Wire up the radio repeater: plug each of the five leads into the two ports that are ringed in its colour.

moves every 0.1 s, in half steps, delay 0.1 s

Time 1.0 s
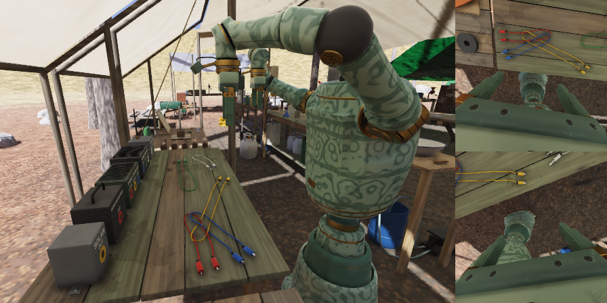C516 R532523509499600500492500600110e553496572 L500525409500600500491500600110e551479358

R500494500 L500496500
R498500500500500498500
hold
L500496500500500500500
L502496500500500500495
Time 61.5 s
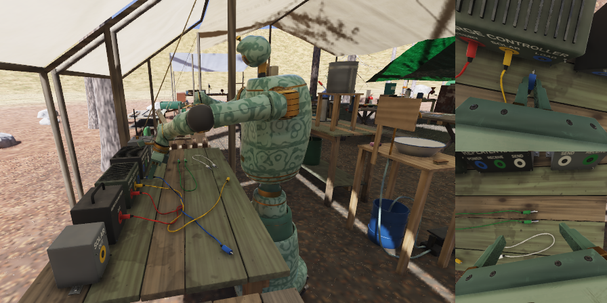C516 R440568579465592483456500590110e499539645 L413600479462592492480500598012e479525430

L475506507
L484502501
hold
hold
hold
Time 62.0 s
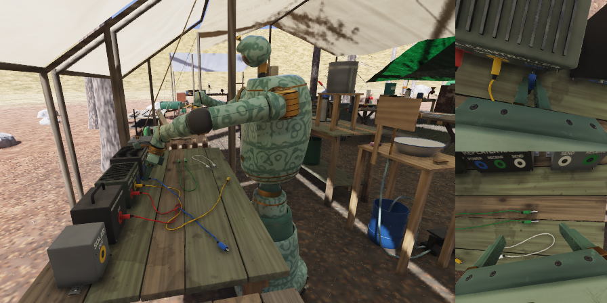C516 R440568579465592483456500590110e499539645 L408602481461592492480500598012e477528436

hold
hold
L502496500
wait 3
L498500500
L494500499
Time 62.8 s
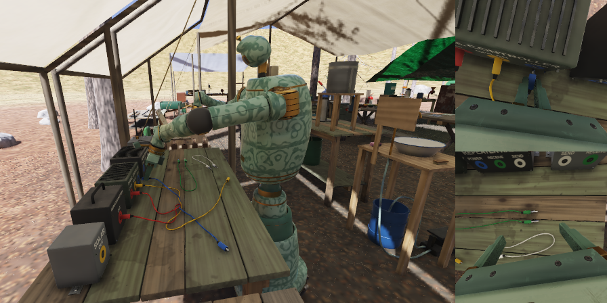C516 R440568579465592483456500590110e499539645 L408601481461592492480500598012e477528436

L491500498
L491500498
L491500498
L489500498
L487498498
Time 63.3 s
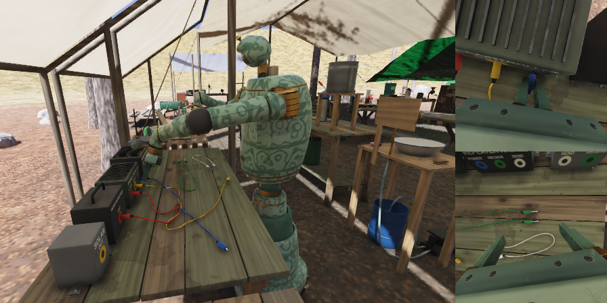C516 R440568579465592483456500590110e499539645 L406602480461592492480500598012e477529437

L487498496
L485500497
L481500495
L481500495
L481500495
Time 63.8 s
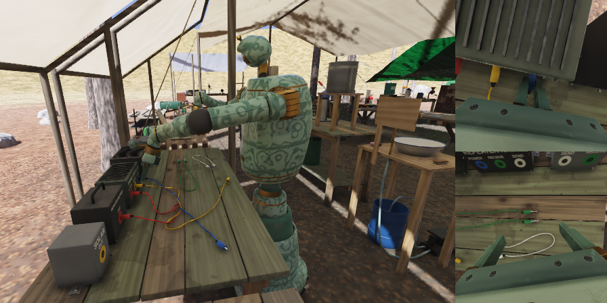C516 R440568579464592483456500590110e499539645 L404602480462592492480500598012e477530439

L479500496501498504500
hold
hold
L487500496
L495500497
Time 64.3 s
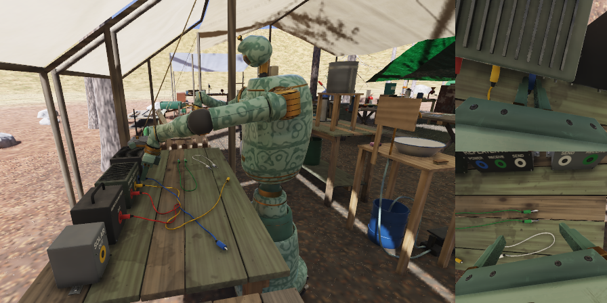C516 R440568579464592483456500590110e499539645 L404602480463592492479500598012e477530439

L500498500
L504498501
hold
hold
L504498501500500500518
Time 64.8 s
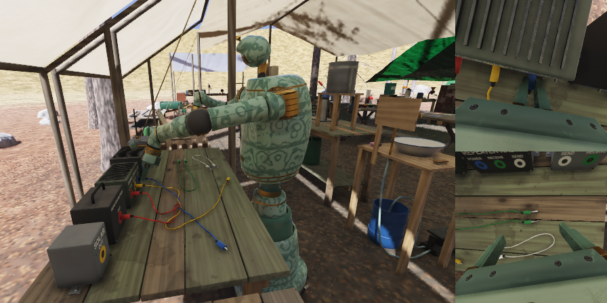C516 R439568579465592483456500590110e499539645 L404602480461592492479500598012e477529437

hold
hold
hold
L502496500
L511478502500502500500e500480490
L523458504500504500500e502464477
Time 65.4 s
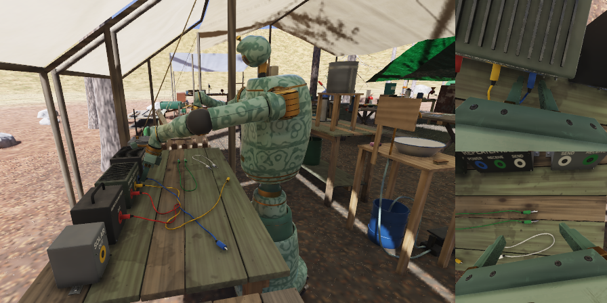C516 R440568579465592483456500590110e499539645 L405601480461592492479500598030e477529437

L549444511500518500500
L574446517500532500500
L589466520500546498500
L593492521500556498500
L593508521500560498500
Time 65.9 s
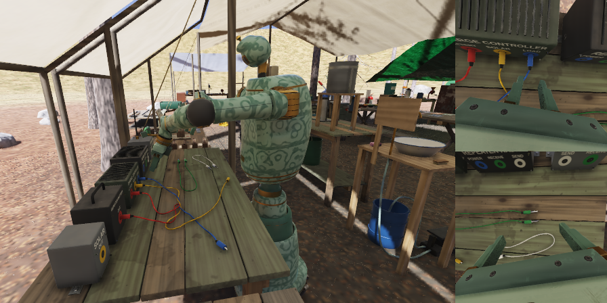C516 R440568579465592483456500590110e499539645 L419590483460592500500500600030e480520425

L593510521500560498500
L596510523500562498500
L598510523500562498500
L598510523500562498500e526506465
L598510523500560500500e523504471
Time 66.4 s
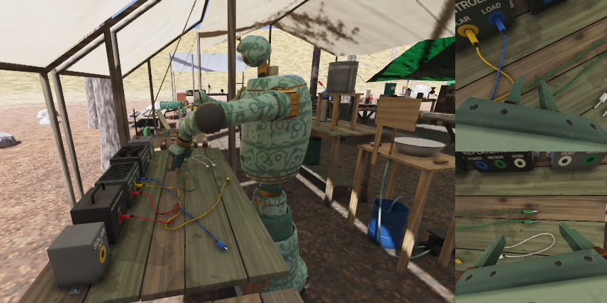C516 R440568579465592483456500590110e499539645 L443592488466592520551500586030e488523412

L597510521500560500500
L599510520500562498500
L599510520500562498500
L599510520500560498500
L599510518500560498500
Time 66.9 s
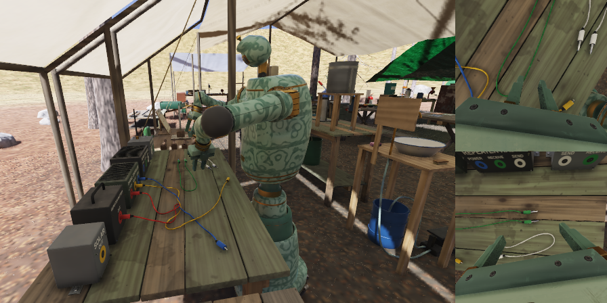C516 R440568579465592483456500590110e499539645 L468594493481592535588500547030e493525406

L599510518500560498500
L599510516498560500500
L592508515498556500500
L574506513500546498500
L549504509500530498500
